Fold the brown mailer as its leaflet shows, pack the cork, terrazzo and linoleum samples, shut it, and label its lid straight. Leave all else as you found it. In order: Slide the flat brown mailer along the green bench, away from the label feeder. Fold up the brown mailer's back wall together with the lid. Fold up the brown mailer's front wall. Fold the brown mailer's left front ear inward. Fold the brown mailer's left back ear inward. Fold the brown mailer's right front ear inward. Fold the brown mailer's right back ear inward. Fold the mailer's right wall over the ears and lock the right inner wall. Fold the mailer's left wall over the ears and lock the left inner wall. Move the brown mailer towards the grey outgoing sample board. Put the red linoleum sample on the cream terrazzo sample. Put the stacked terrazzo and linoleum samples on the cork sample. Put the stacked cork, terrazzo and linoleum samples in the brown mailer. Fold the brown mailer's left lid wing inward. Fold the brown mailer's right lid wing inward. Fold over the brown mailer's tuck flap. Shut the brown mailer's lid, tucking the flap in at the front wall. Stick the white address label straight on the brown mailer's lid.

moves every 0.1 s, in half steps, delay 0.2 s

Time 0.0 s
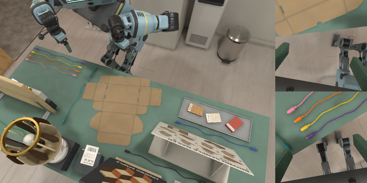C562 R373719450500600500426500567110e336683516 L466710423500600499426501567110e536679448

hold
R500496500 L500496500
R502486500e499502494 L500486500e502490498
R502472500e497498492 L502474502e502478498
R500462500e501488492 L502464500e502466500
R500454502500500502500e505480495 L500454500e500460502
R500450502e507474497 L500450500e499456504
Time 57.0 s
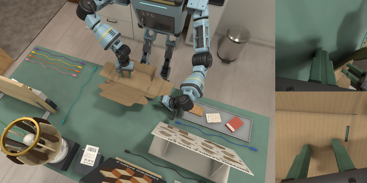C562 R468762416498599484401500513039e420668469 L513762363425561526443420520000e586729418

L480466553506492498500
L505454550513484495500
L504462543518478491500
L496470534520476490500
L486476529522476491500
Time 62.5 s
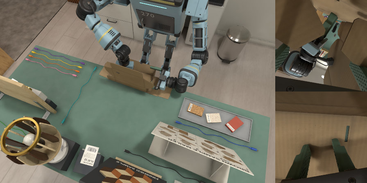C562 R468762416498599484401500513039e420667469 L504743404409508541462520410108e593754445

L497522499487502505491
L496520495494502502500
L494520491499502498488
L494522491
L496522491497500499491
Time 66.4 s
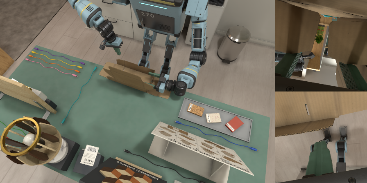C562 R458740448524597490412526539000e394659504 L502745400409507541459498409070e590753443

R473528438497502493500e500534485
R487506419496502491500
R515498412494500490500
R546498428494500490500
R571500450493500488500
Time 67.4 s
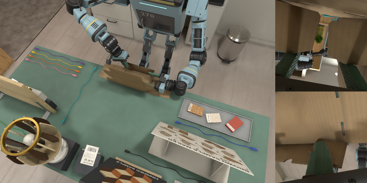C562 R473751429538591483417541537000e400671487 L502745400409507540459498409070e590753444

R496496501
R485462500499500498500
R469430497499500496500
R449442492494500485500
R436474487488500475500
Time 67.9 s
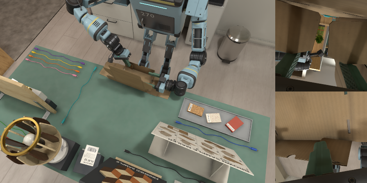C562 R473748431539590482417543537000e399670489 L502745401409507541459498409070e590753443

R426494482486500469500
R425502480485500467500
R428504481483500468500
R428504481483498468500e483552550
R429506479484498470500
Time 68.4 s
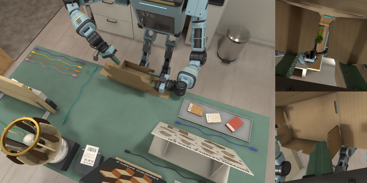C562 R457739427557577473429563531000e388679508 L502745401409507541459498409070e590753443

R427512473484500470500
R431526461487500477500
R435542446492500486500
R449554436497500493500e529556443
R458556437499500498500e536560438
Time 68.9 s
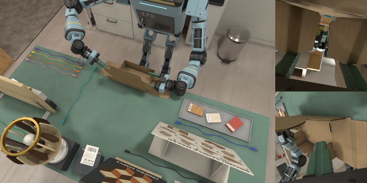C562 R437742421576554464449584520000e386694515 L502745401409507541459498409070e590753443

R476540460e527540459
hold
R500502496
hold
R506502493
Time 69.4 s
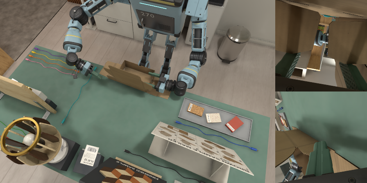C562 R428752409578551463452586518000e393705504 L502745400409507541459498409070e590753443

R535506480
R565508470496500501500
R566500504490500506500
R548488545484500513500e467482563
R539488554482502520500e465466563
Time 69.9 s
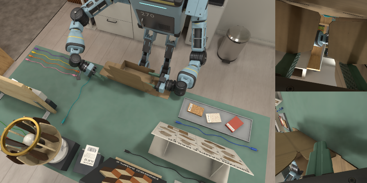C562 R435753406577551463451586517000e395706501 L502745401409507541459498409070e590753443

R541490538487504527500
R544492519490504530500
R544496508491506532500
R540498499494508533500
R538498491496508532500e510428455
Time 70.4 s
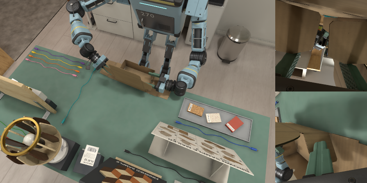C562 R448750416564561453435575508000e388697512 L502745401409507541459498409070e590753443

R533500485495508530500e518432448
R527502483496510527500e521458451
R527504476496512527500e522486452
R523506467495514530500e528504446
R516506455493514531500
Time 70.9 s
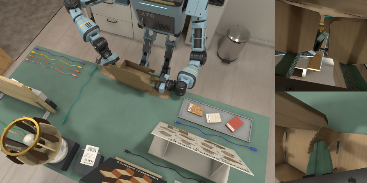C562 R457750414541573445417554510000e391682501 L502745401409507541459498409070e590753443

R513508445492514529500
R507508454494512522500
R501504476
hold
R496502495
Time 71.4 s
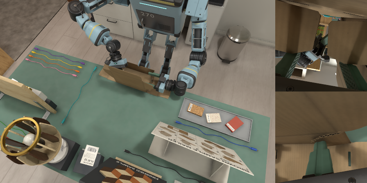C562 R462751404514577437407532518000e400684486 L502745401409507540459497409070e590754444

R494484507
R487448527
R474440547501502493500e466462555
R461472563501506480500e450486585
R450506569501508470500
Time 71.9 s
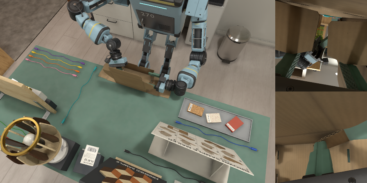C562 R461746406513576437407531518000e398681489 L502746401409507540459497409070e590754444

R450524569502508467500
R449528568499508466500
R451532565499510466500
R449532566501510465500
R449530566501508465500e490500599
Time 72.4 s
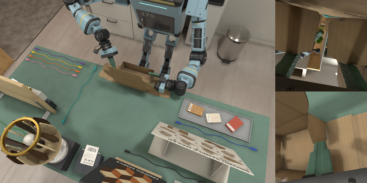C562 R449745424528571436419554524000e385684516 L502746401409507540459497409070e590754444

R457526558501506470500e496488577
R469518540499506477500e501494551
R476514527500504483500e502504538
R479516523501502487500e502512538
R480514525501504487500e506522541
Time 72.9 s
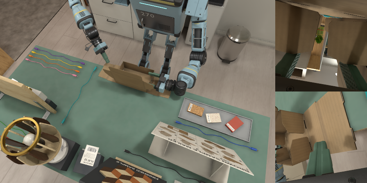C562 R436752441543561433441575530000e383685540 L502746401409507540459497409070e590754444

R477514529500504485500
R476514531500504483500
R474514532499504481500
R474514532500504483500
R482508520500502489500
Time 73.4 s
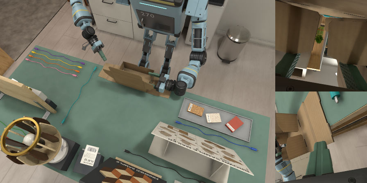C562 R430756449548554431453582532000e384690552 L502746401409507540459497409070e590754444

R493502505500500496500
hold
hold
hold
hold
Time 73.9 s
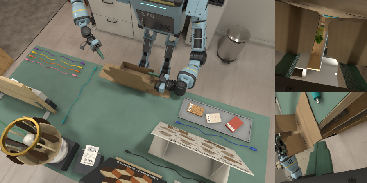C562 R426757454551550430461586533000e386690557 L502746401409507540459497409070e590754444

hold
R501500497
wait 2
R499536487500498500500e499526481
R500568474500496500500e499552464
R511576468500496500500e502562456
R522554468500496500500e504552462
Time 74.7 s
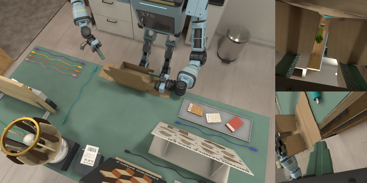C562 R426760453552550430460586532000e385692556 L502746401409507540459497409070e590754444

R530520473503498503500e502524471
R530486479505498507500e496494480
R518454486504498509500e492466490
R502440495507498512513e491454499
R500436496509492518500e491452499
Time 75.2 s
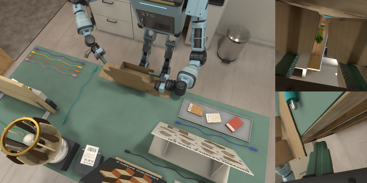C562 R432769445553552433458585532000e386702546 L502746401409507540459497409070e590753444

R505442491512486523500
R508448488512482525500
R509452486513480527509
R511456485511480528500
R515460483509480529511
